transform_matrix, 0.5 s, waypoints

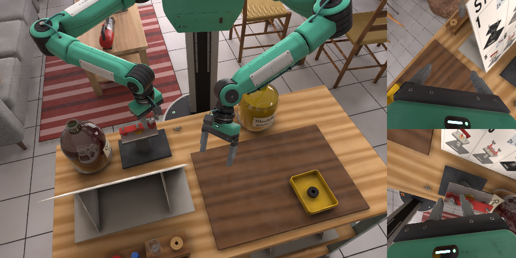R 550 -213 171, 1 -1 -100, 68 -73 1, 42. L 723 13 199, 51 -18 -84, -66 -71 -25, 100. Base. Camera 1185 -40 975, -59 -2 -81, 2 100 -4
right matrix: 0.731 0.682 0.006 0.550 0.682 -0.731 -0.006 -0.213 0.000 0.008 -1.000 0.171; gripper: 0.042
left matrix: 0.552 -0.657 0.514 0.723 -0.680 -0.711 -0.179 0.013 0.483 -0.251 -0.839 0.199; gripper: 0.100
base: 0.000 0.000 0.000

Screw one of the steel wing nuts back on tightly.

right matrix: 0.059 0.998 0.009 0.550 0.998 -0.059 -0.004 -0.213 -0.004 0.009 -1.000 0.171; gripper: 0.000
left matrix: 0.552 -0.657 0.514 0.723 -0.680 -0.711 -0.179 0.014 0.483 -0.251 -0.839 0.199
base: 0.000 0.000 -0.001
